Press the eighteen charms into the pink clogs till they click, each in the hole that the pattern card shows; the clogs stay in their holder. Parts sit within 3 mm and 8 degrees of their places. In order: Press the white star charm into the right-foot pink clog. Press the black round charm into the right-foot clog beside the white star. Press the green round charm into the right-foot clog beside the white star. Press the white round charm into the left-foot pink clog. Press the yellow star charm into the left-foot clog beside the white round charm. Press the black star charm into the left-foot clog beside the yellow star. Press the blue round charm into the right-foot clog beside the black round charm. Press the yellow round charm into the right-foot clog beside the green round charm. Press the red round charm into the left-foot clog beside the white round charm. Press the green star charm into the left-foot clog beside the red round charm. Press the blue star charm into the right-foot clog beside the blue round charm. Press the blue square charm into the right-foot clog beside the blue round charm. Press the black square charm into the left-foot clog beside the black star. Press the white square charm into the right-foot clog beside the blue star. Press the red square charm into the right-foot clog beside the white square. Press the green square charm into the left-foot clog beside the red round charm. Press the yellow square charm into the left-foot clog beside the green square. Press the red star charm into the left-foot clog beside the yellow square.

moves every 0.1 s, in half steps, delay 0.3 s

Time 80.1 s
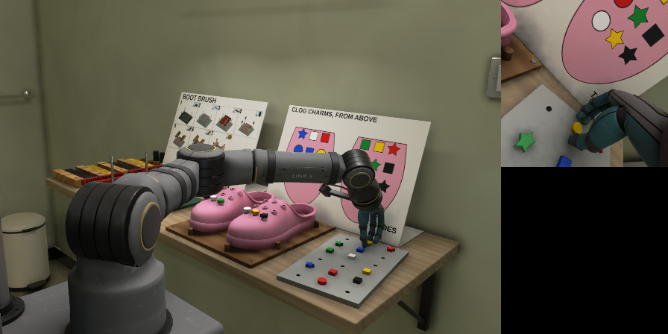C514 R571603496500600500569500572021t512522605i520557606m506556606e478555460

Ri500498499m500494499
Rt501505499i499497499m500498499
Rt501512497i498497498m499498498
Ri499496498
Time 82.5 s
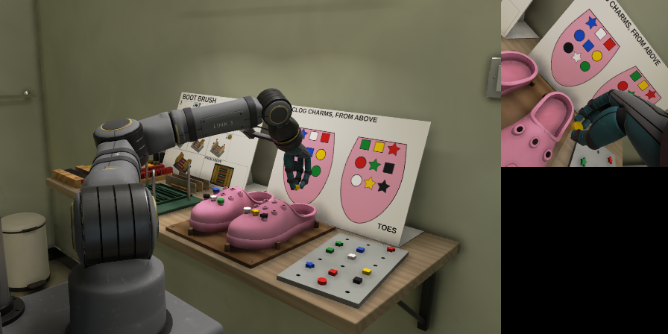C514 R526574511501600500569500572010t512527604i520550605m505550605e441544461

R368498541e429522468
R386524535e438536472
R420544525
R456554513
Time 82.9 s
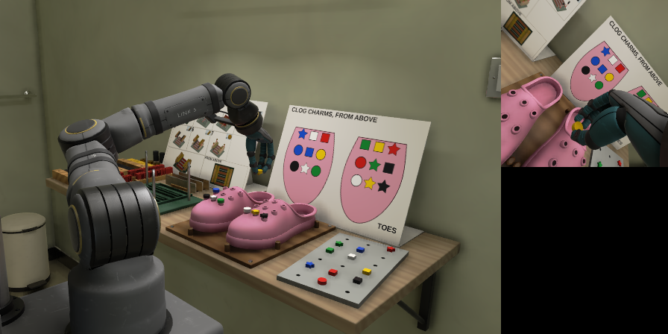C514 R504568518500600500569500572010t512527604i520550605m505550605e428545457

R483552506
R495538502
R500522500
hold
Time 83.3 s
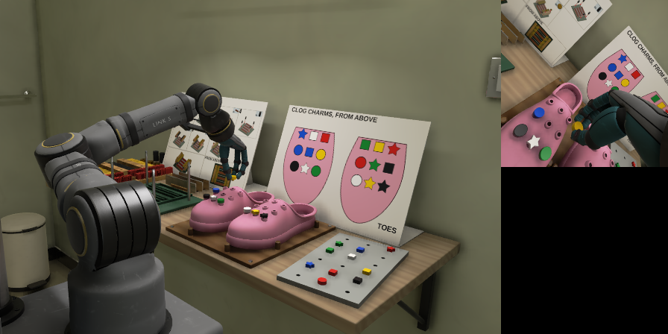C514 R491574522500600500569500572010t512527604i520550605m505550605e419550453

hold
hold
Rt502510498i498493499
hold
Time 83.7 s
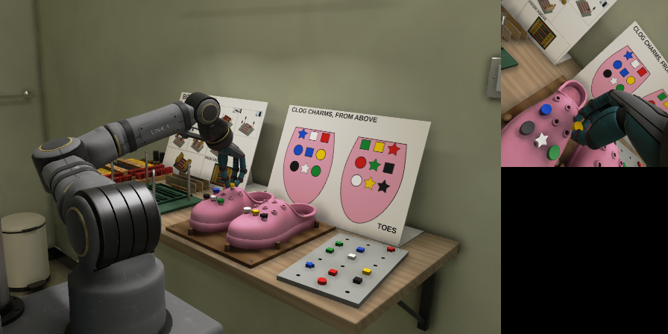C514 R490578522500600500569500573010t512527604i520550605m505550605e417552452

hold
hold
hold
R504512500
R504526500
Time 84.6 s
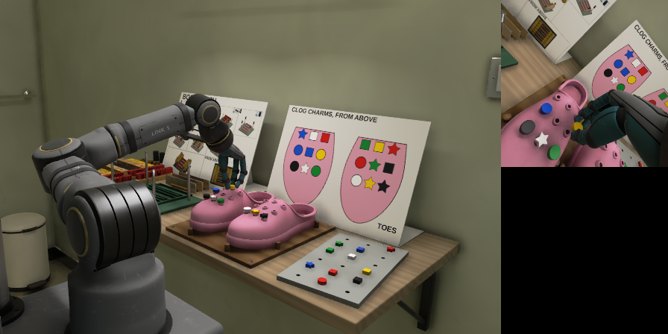C514 R491580522500600500569500572011t512527605i520550606m505550605e417553452

hold
hold
Rt501511497i499494497m501497499
hold
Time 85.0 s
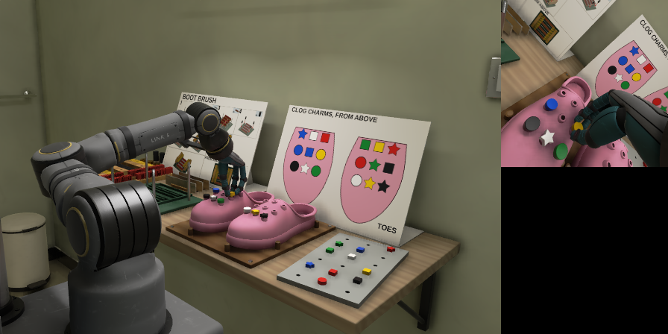C514 R490584522500600500569500573010t512527605i520550606m505550605e417554452

hold
Rt501506498i500497499m500499499
Rt501500500i500500501m499500500
Rt500499500i500501501m499501500
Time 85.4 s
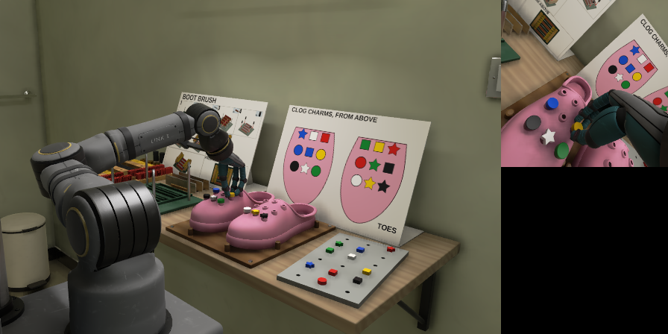C514 R490584522500600500569500573011t512526605i520549606m506550605e417554452

Rt500498500i499502500m499501500
Rt500498500i499502500m500502500
Rt500497500i499503500m500503500
Ri500505500m500504500
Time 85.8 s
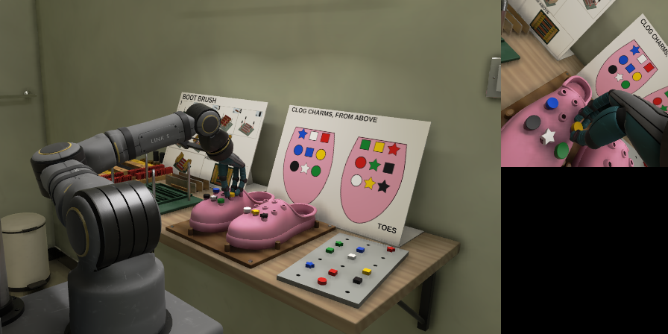C514 R491584522500600500569500573013t512525605i520551607m505551605e417554452

Rt500499499i500504499
Rt501501499i501502499
hold
R502494501
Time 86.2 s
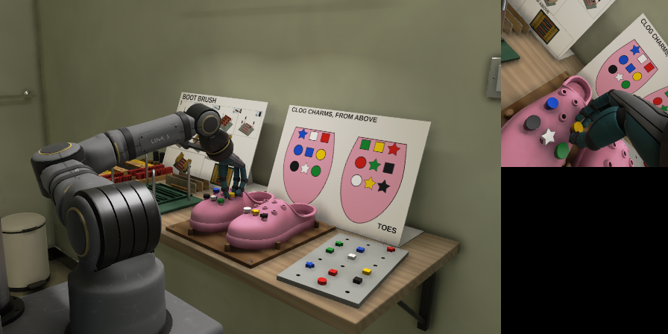C514 R491584522500600500569500573019t512522605i519554606m505554605e417554452

R502482501e502498501
R507478505507500494500e498506499
R518480514516500487500
R522492515519500484500
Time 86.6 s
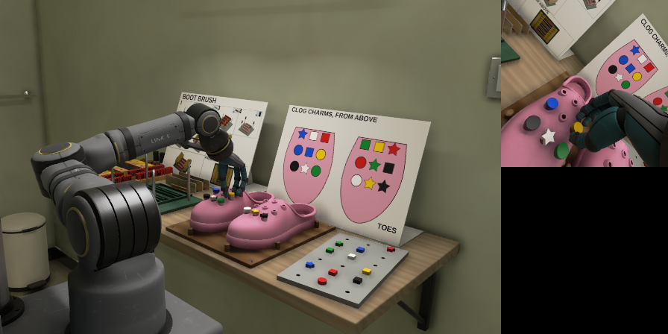C514 R491584522500600500569500573020t513523604i520556605m505555605e417554452

R519504512514500486500
R509512505
R504516501
R502518501
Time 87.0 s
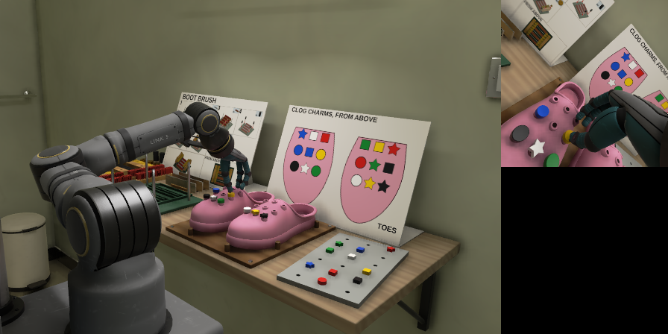C514 R493581524506600507569491572020t513523604i520556605m505555605e416556451

R502522501
R504522501
hold
hold
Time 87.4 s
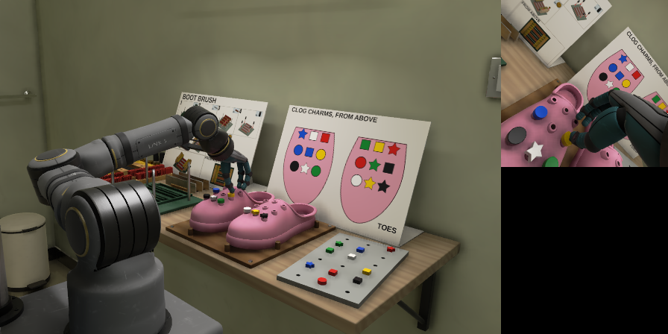C514 R493582525509599509568487572019t513524604i520556605m505555605e416557451

R504510501t499496501i500502500m500503500
R504498501t499495502
R504490501
R504482500t499494502
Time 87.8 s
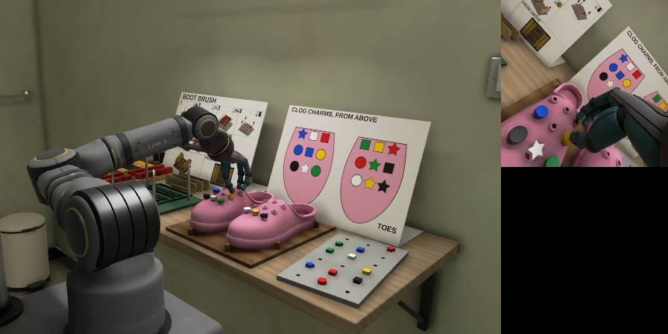C514 R493582524508599509568488572019t513524604i520556605m505555605e416557451

R509472488e502490501
R516464474499500502500t500500499e502488501
R535468443e504482501
R552480415497500503500t501502499e499476497
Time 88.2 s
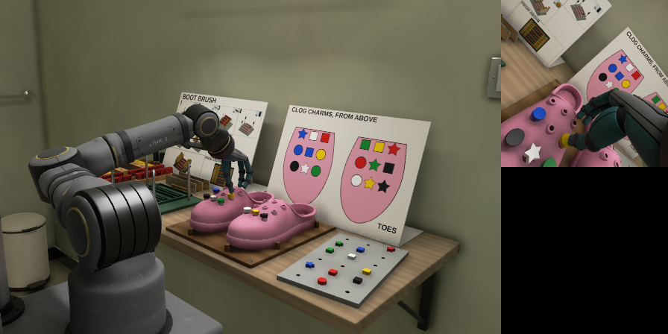C514 R494581525509599508568488572026t512519606i520557605m505558605e416556451

R565496392497500503500e501476498
R571506384496500505500e506478502
R572514380496500505500e515484510
R572520380494502504500
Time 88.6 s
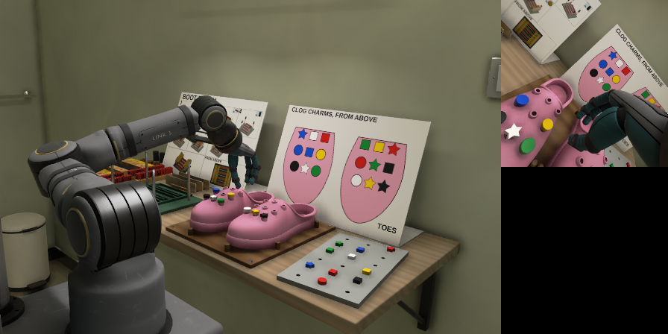C514 R499576515507599508568489572025t512520605i520558605m505558605e416554451

R572524380494502504500
R572528382494500504500
R572532382e552480527
R572534382494500504500e563484531
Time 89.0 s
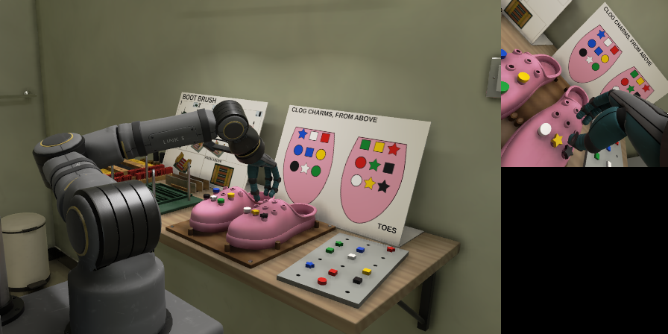C514 R511578496505600506569492572025t513520605i520558605m505558605e418550452

R571538384e573488533
R570542386494502504500e582484532
R569548387e596486529
R565554392496500505500e599490528
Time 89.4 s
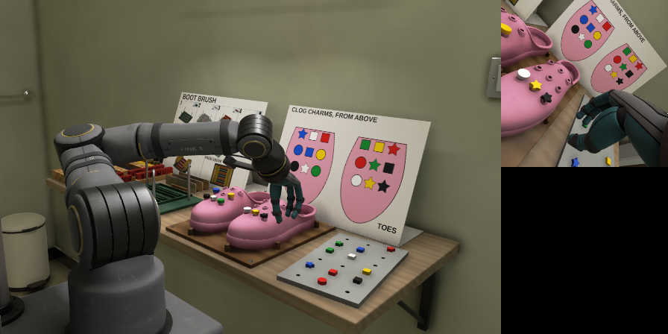C514 R522584476503600503569496572025t513520605i520558605m505558605e426547456

R556556406497500503500e593498521
R544556425497500503500e578504515
R529554453e552512509
R516548474e529514507
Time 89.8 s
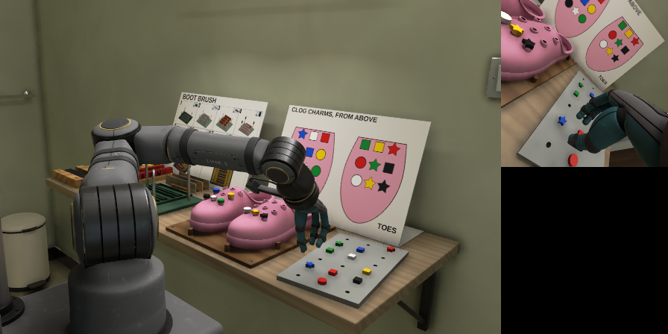C514 R532592458501600501569499572025t513520605i520558605m505558605e440544461

R506538490e511512504
R501528496e506512502
R501518498
hold
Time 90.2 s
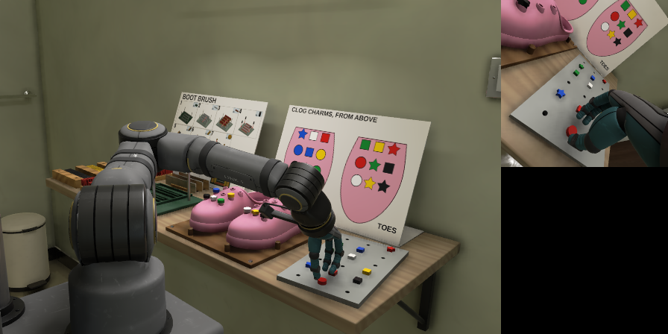C514 R537601450500600500569500572025t513520605i520558605m505558605e451545463

hold
hold
Rt500503500i500497500m500497500
R502502501t500505500i500495500m500495500
R501502503
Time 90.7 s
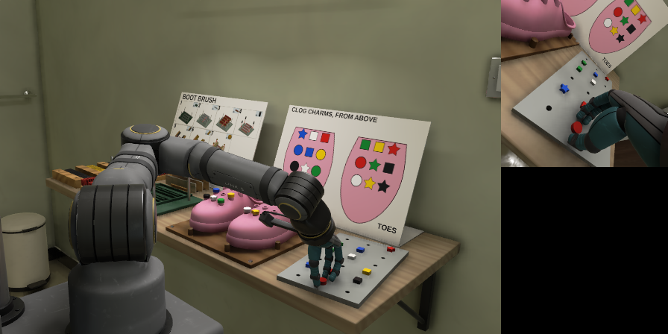C514 R537603449500600500569500572025t513520605i520558605m505558605e452547463

Rt500506500i500494500m500495500
Rt500506500i500494500m500495500
Rt500506500i500494500m500495500
Rt500507500i500494500m500495500
Rt500502499i499499499m500495500
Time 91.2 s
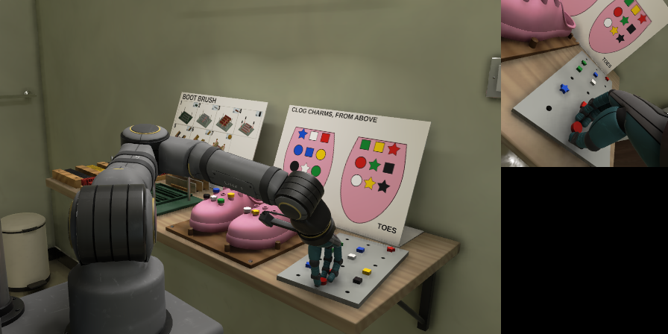C514 R537603450500600500569500572017t513523605i520553606m505553605e452547463

Rt500506498i499497499m500499499
Rt501511497i499495498m500498498
Rt501513496i499494498m500498498
hold
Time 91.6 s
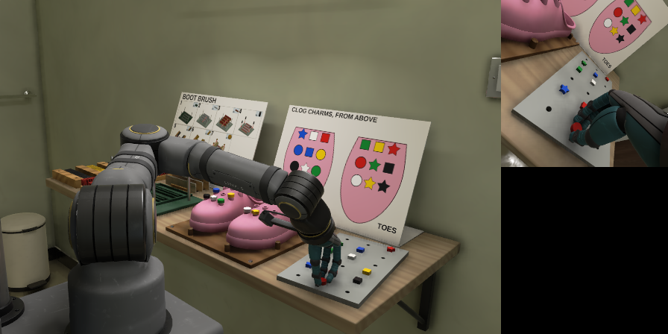C514 R537603450500600500569500572012t512524606i521549606m505549606e452547463

Rt501512497m500497499
hold
R500500500
R500490500
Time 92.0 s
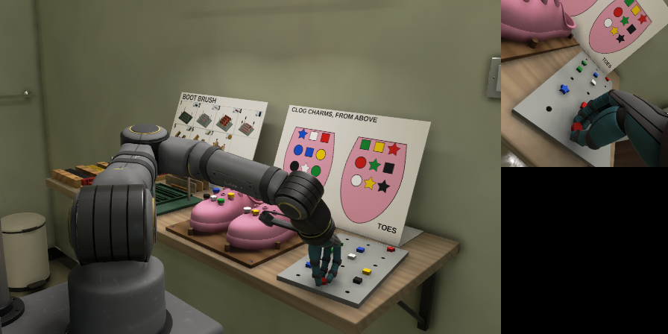C514 R537603450500600500569500572010t512526605i521548606m505549605e452547463

R499478504
R492464516
R483456534
R467448562
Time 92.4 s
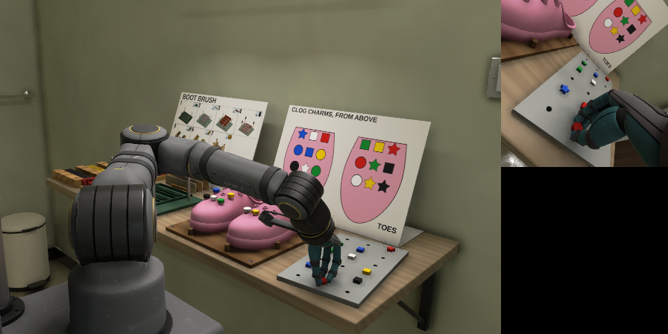C514 R537603450500600500569500572010t512526605i521549606m505549605e452547463

R455442588t502510497m500495498e414498484
R444438605e408502477
R440440612e411508474
R439442614e423504472
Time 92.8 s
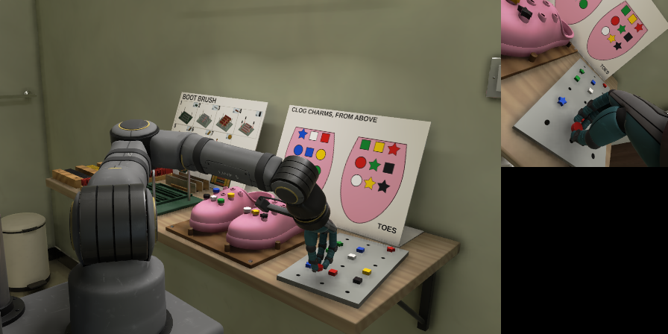C514 R534597454500600500569500572010t512526605i521549606m505549605e446544462

R439446614e435508475
R438448615e447508477
R438452615e454512480
R437456617e467512485
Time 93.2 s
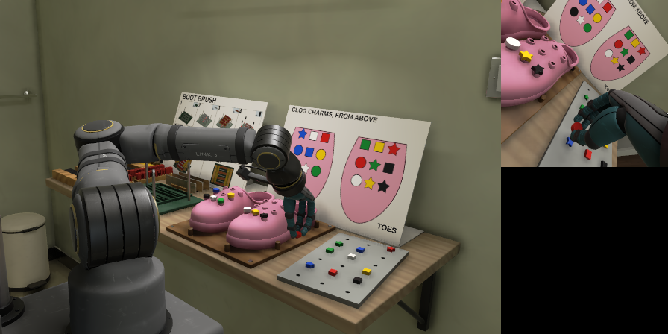C514 R525587472500600500569500572010t512526605i521549606m505549605e432545458

R438460615
R446472601
R456488581
R472506549
